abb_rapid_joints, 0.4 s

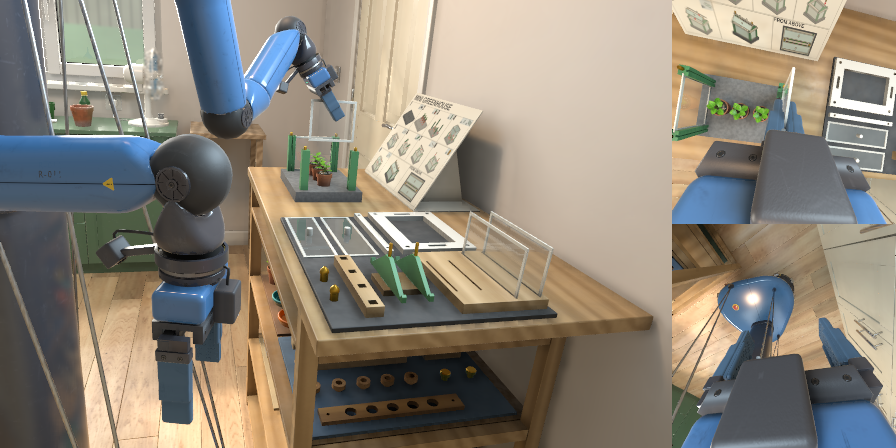R joints 7 -34 131 0 -96 -7, 225 -235 45, 0 0 -100, 0 -100 0, 94. L joints 72 13 114 29 -104 -42, 323 627 226, 55 17 -82, 30 -96 0, 6. Torso joints 831. Base. Camera 374 -694 393, -2 94 -33, 100 5 8
T_ROB_R: MoveAbsJ [7.4,-34.3,130.7,0.0,-96.3,-7.4], vmax, fine, tool0;
T_ROB_R: g_MoveTo 94.0;
T_ROB_L: MoveAbsJ [72.2,13.0,114.4,29.0,-103.7,-41.9], vmax, fine, tool0;
T_ROB_L: g_MoveTo 6.4;
Set_torso [831.3];
Set_base [0.0,0.0,0.0];

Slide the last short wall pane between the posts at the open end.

T_ROB_L: MoveAbsJ [72.2,12.4,113.6,28.9,-102.5,-42.7], vmax, fine, tool0;
T_ROB_L: g_MoveTo 0.4;
Set_base [-0.1,0.1,0.0];
